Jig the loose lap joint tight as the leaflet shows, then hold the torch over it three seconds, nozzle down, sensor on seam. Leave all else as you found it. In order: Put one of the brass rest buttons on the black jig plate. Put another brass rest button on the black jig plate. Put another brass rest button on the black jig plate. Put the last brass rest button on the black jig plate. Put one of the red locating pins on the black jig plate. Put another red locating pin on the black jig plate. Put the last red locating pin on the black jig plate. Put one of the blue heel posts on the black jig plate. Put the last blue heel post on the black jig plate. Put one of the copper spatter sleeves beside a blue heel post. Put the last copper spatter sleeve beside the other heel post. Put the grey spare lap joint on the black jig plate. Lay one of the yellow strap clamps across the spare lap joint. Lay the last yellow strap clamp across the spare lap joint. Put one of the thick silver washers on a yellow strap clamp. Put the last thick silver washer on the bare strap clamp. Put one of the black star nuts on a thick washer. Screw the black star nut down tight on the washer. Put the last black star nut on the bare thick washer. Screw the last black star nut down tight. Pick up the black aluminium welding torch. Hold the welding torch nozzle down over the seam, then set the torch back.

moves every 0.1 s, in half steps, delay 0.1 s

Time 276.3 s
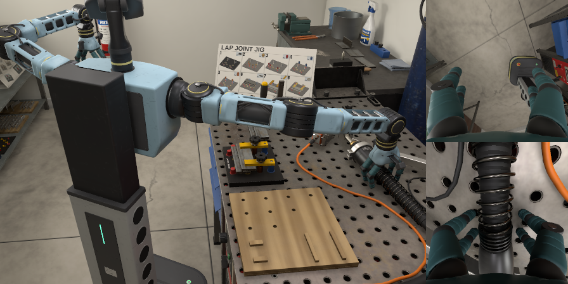C532 R633690494514599508404516478068t519458631i519542631m481542631r481458631e553621468 L370644626500600500592500460112t519566631i519434631m481434631r481566631e322599567

Rt500504500i500495500m500495500r500505500
Rt500505500i500495500m500495500r500505500
Rt500505500i500495500m500495500r500505500
Rt500505500i500495500m500495500r500505500
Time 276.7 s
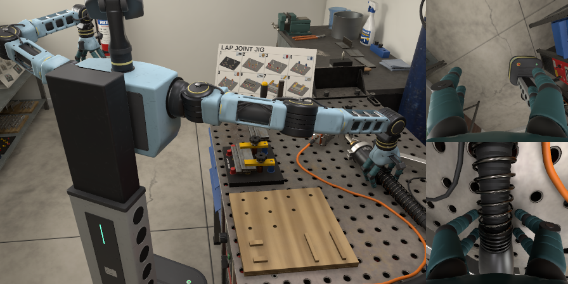C532 R633690494514599508404516478056t519464631i519536631m481536631r481464631e553621468 L370644626500600500592500460112t519566631i519434631m481434631r481566631e322599567

Rt500505500i500495500m500495500r500505500
Rt500505500i500495500m500495500r500505500
Rt500506500i500495500m500495500r500505500
Rt500506500i500495500m500495500r500501500
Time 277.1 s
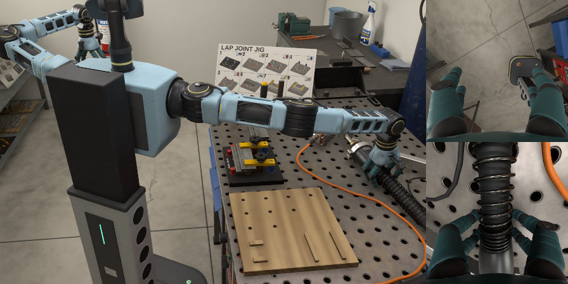C532 R633690494514599508404516478044t519470631i519531631m481530631r481470631e553621468 L370644626500600500592500460112t519566631i519434631m481434631r481566631e322599567

Rt500506500i500494500m500495500
Rt500500499i500494500m500495500
Ri500494500m500499500
Ri500494500
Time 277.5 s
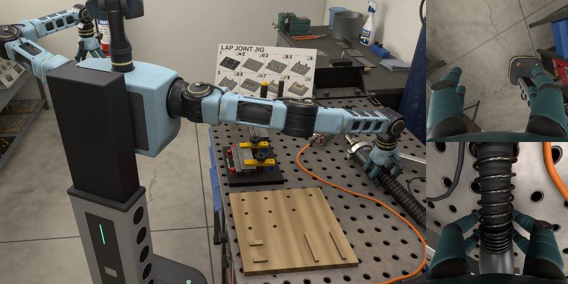C532 R633690494514599508404516478034t519474632i519524631m481526631r481470631e553621468 L370644626500600500592500460112t519566631i519434631m481434631r481566631e322599567

Rt500513497i500485495m500484495r500517496
Rt500524492i500470486m500468486r500534487
Rt500532486i500459475m500458476r500544477
Rt500529487r500542478
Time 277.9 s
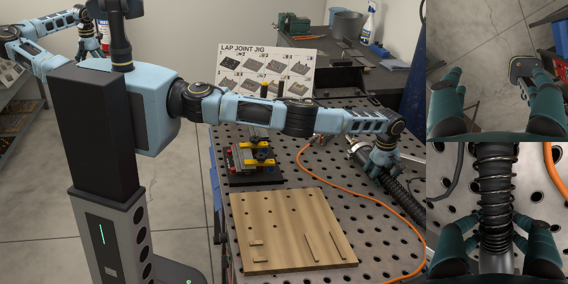C532 R633691494514599508404516478028t519476630i519521631m481523631r481474631e553621468 L370644626500600500592500460112t519566631i519434631m481434631r481566631e322599567

Rt500526488r500539479
Rt500522490i500464478r500536481
Rt500518492i500471482m500468481
hold
